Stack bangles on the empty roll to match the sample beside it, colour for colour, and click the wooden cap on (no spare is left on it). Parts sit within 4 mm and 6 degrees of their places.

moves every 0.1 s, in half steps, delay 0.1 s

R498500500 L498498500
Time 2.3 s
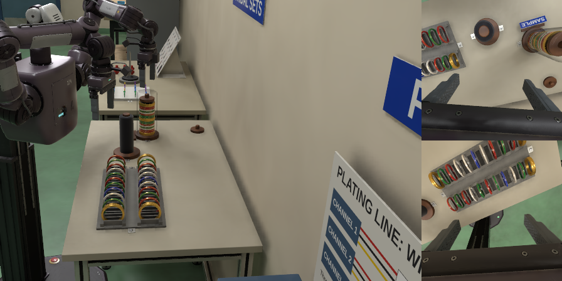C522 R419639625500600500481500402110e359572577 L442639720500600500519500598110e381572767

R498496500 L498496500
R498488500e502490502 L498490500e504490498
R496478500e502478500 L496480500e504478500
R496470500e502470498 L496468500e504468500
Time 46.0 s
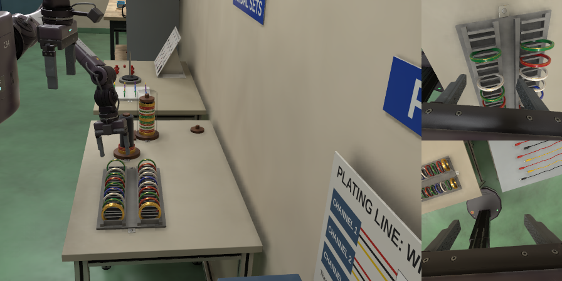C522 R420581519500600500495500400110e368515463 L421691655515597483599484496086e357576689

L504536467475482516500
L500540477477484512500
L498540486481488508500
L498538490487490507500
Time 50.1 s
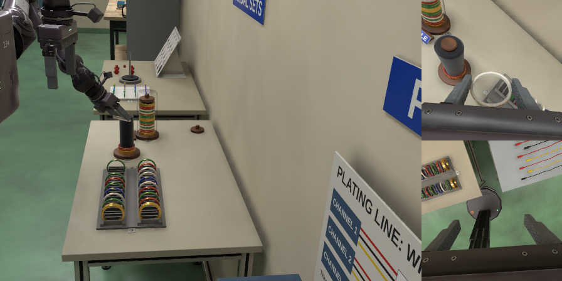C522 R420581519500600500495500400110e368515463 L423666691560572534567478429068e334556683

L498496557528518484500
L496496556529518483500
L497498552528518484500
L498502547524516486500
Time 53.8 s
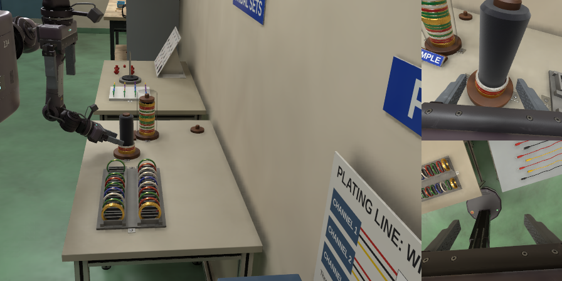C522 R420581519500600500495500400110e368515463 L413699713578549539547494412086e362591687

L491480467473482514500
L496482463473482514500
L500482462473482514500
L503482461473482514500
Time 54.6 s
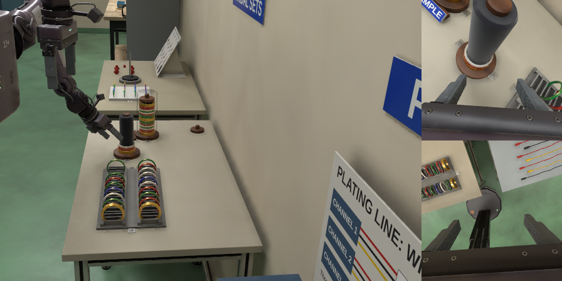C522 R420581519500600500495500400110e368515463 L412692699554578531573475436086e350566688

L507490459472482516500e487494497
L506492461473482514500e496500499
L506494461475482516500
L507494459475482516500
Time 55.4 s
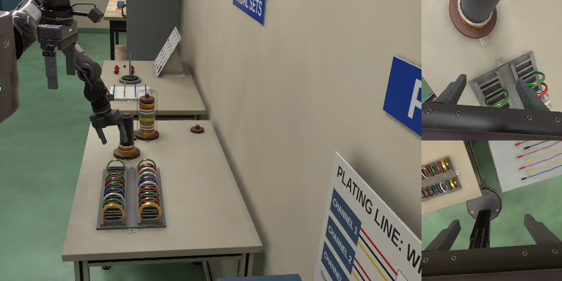C522 R420581519500600500495500400110e368515463 L416689681528596506592475471086e347566688

L507502457473482514500
L508506458473482514500
L509514461473482514500
L505522465473482514500
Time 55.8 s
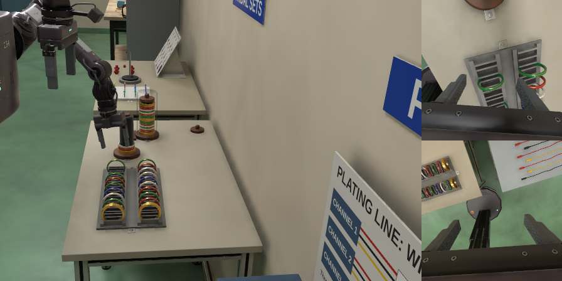C522 R420581519500600500495500400110e368515463 L418690672518598489598481490086e352570689

L503528471475482516500
L500532477476482514500
L499534482476484511500
L497532488478486511500
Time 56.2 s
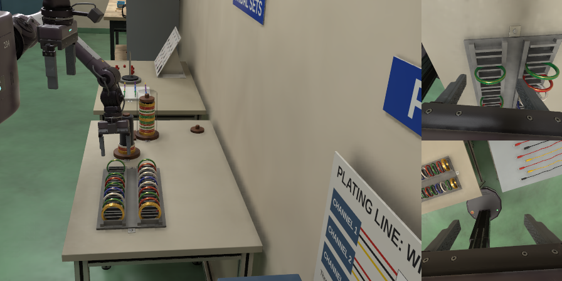C522 R420581519500600500495500400110e368515463 L420697666510595472599492507086e359577689

L498532493485488509500
L498532493488492506500
L498534493
L498532496
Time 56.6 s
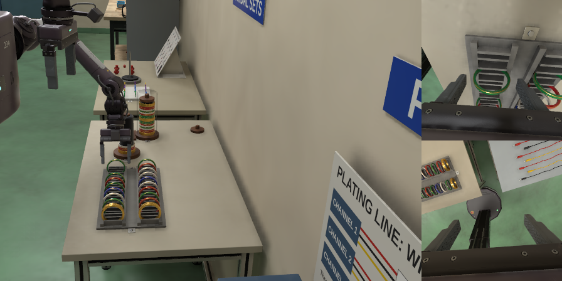C522 R420581519500600500495500400110e368515463 L420704664506591460599500516086e364583688

L498518496
hold
L498498499
hold
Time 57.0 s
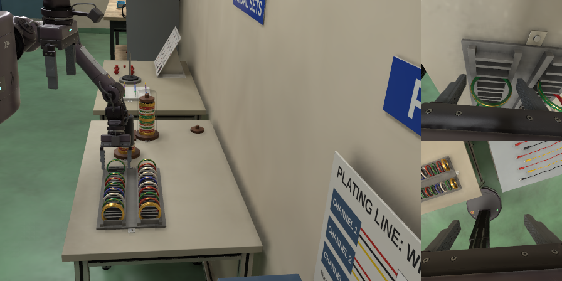C522 R420581519500600500495500400110e368515463 L420709664506591459599500516086e366586688

L498498499500500500476
hold
hold
hold
hold
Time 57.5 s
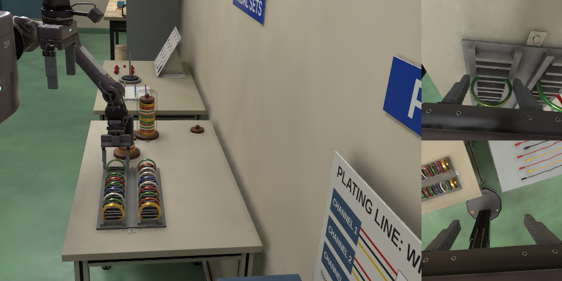C522 R420581519500600500495500400110e368515463 L420709664506591459599501516068e367586688

hold
L497494497500500500492
L498472499501500498500
L498450499504502498500
L497444500512508494500
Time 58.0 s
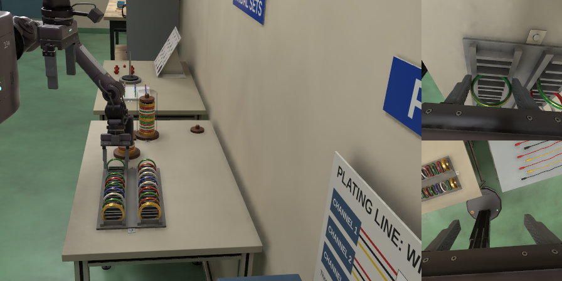C522 R420581519500600500495500400110e368515463 L420707664507591460599500516068e365585688

L498446499522514489500
L498446499526518487500
L500444500527520486500
L500444500528520484500
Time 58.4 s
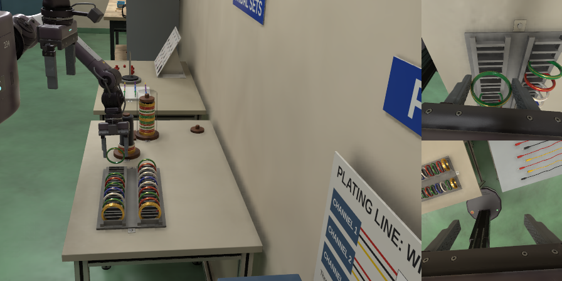C522 R420581519500600500495500400110e368515463 L420695664510595472599492506068e358576689

L502444501528520484500
L499446502527520486500e470478496
L500444503528518484500e465480495
L500446510528518484500
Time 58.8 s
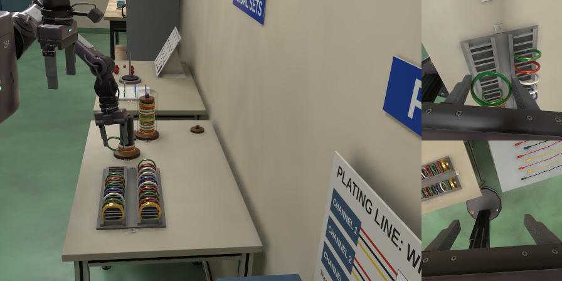C522 R420581519500600500495500400110e368515463 L420683665518598491597481488068e350569688

L499450520528520484500
L500456528528520484500
L501462537528518484500
L501472544527518486500
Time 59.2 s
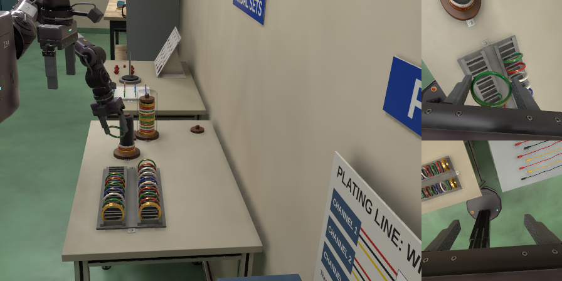C522 R420581519500600500495500400110e368515463 L421672669530595508591474469068e342563686

L500480548528520487500
L501484550528520484500
L501488550528520484500
L501490550528520484500
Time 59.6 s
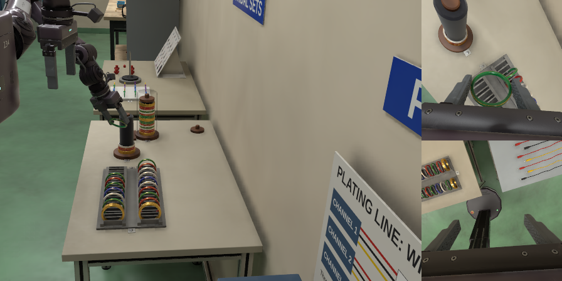C522 R420581519500600500495500400110e368515463 L421667680542588522582473450068e336557684

L500490551529518483500
L498492550529518483500e493496497
L498494550528520484500
L500494551528520484500
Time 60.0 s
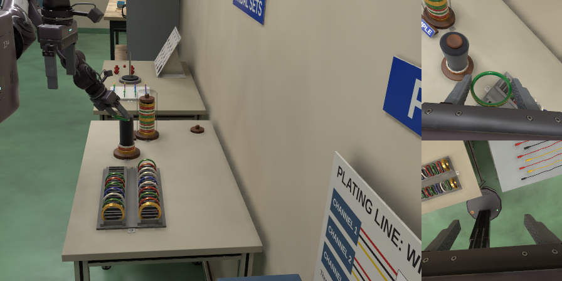C522 R420581519500600500495500400110e368515463 L422666691556576533571477433068e334554682

L500496551528520484500
L501498550529520483500
L501500547528520484500
L499502543527518486500
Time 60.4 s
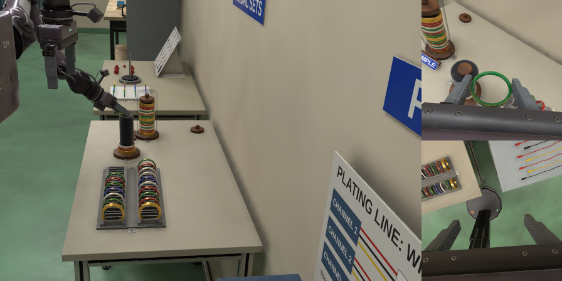C522 R420581519500600500495500400110e368515463 L422665703570561538557485419068e337556684

L500502538524516486500
L499502533520514488500
L497504529516510490500
L499506527512506492500
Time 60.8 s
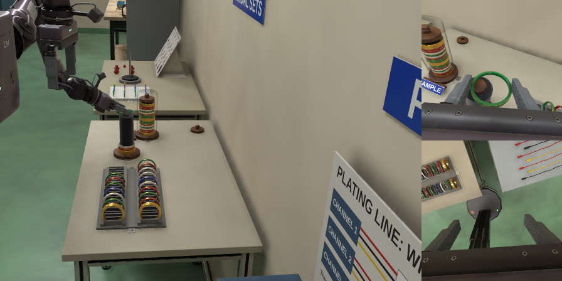C522 R420581519500600500495500400110e368515463 L423666712580547538545496411068e343562687

L498504524508504496500
L499502514504502498500
hold
hold
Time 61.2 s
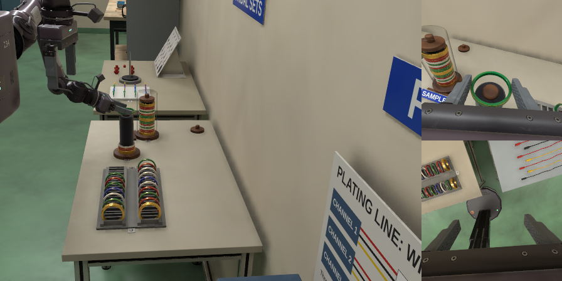C522 R420581519500600500495500400110e368515463 L423668718583541538541500409068e347567688

hold
hold
L497506497499500502500
L497518497
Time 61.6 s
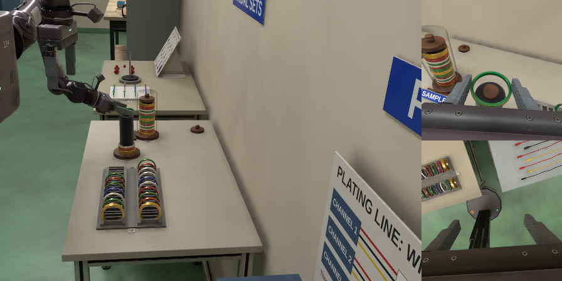C522 R420581519500600500495500400110e368515463 L423668718583541538542500409068e347567688

L497528497
L498536499502500501500
L498550499
L498562499
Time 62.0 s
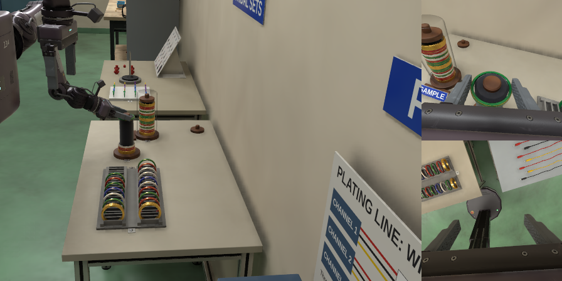C522 R420581519500600500495500400110e368515463 L423675718583542538541500409068e351572689

L497576497
L497582497
L498576496
L497562497e523564485
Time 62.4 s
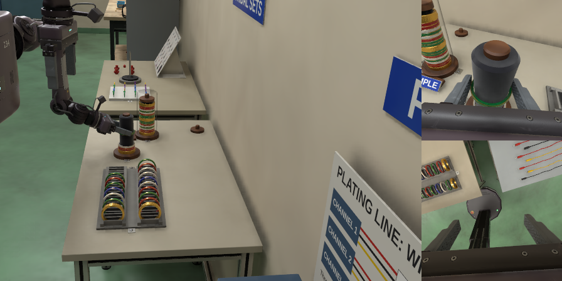C522 R420581519500600500495500400110e368515463 L423692718583542537541500409068e362587688

L497544497
L494532498500500500518
L500516497
L498502499
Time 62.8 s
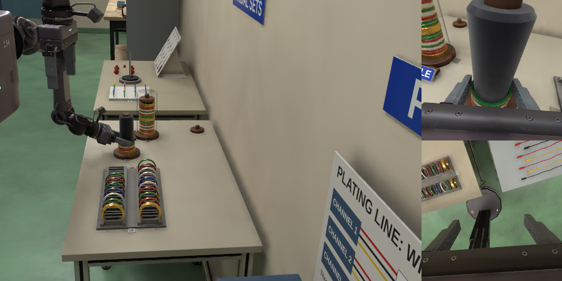C522 R420581519500600500495500400110e368515463 L422702718583542537541500409068e365598685

hold
hold
hold
hold
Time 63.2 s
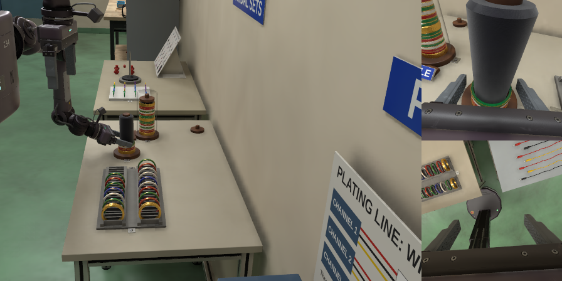C522 R420581519500600500495500400110e368515463 L423702718583542537541500409086e366599685

hold
L470486486499498502500
L446474475496496502500
L445472469487490507500
L459476465477484512500
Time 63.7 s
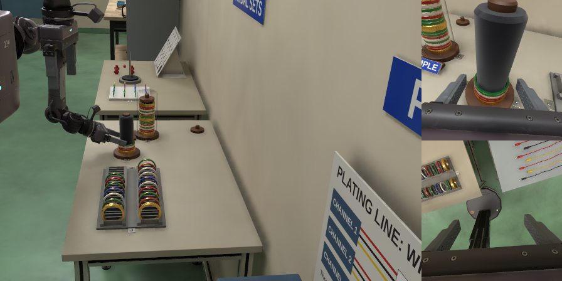C522 R420581519500600500495500400110e368515463 L415699714581545538544498410086e364595686

L485476457472480513500
L509476451470480515500
L522480451472482516500
L529482451472482516500
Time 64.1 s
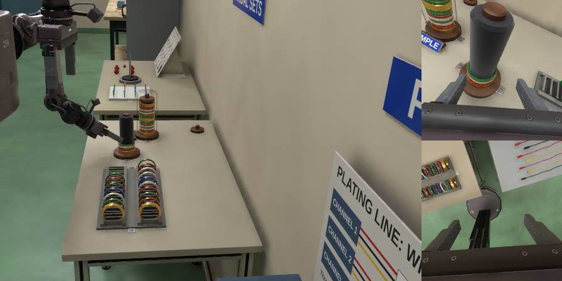C522 R420581519500600500495500400110e368515463 L414694705569561538557486419086e357579689

L530484453470480515500
L530484453470480515500
L530486453472480516500
L530490453472480516500
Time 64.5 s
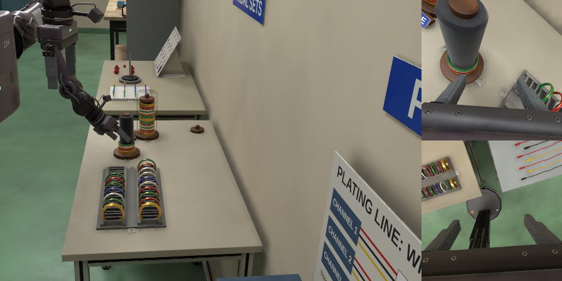C522 R420581519500600500495500400110e368515463 L421691695556576533571476433086e351570689

L530492453472482516500
L532492451471482517500
L530494450471480517500
L529496451472480516500
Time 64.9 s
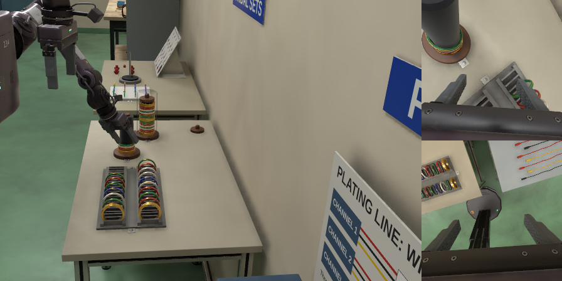C522 R420581519500600500495500400110e368515463 L429689684543588522582473450086e351570689

L529498451472480516500
L530498450472480516500
L530498450472480516500
L531500448472480516500
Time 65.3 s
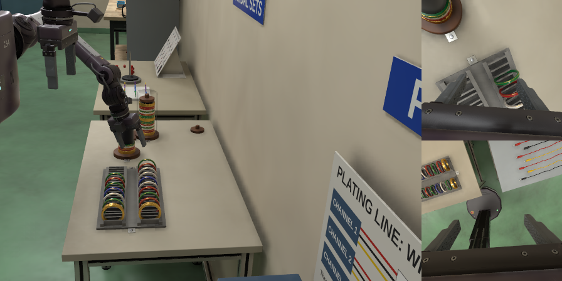C522 R420581519500600500495500400110e368515463 L436689674529595508592474470086e358576689

L531502448472480516500
L533502449472480516500
L530506450472482516500
L530510450470482515500
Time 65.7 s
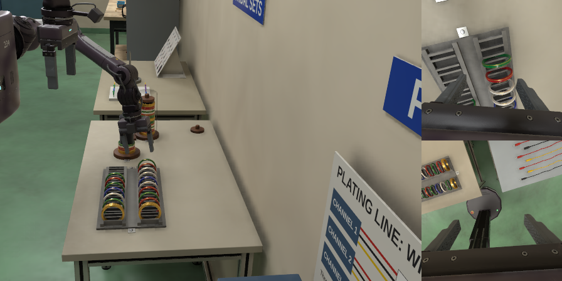C522 R420581519500600500495500400110e368515463 L443690663518598490598481489086e368583688

L528520453473480514500
L525528456473480514500e552530480
L516536467474482513500
L513538477478484511500
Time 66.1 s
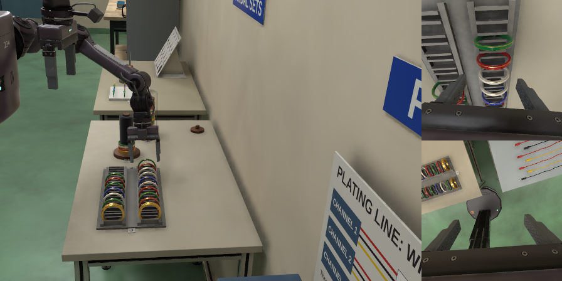C522 R420581519500600500495500400110e368515463 L450696653509595471599492507086e378590684

L504542485482488509500
L500540490487492507500
L499538494492494504500
L498536496
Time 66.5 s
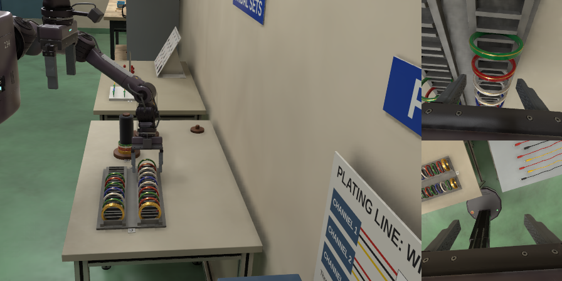C522 R420581519500600500495500400110e368515463 L451705650506591460599501516086e385596680

L500522497
hold
hold
hold
L497496497501500498476
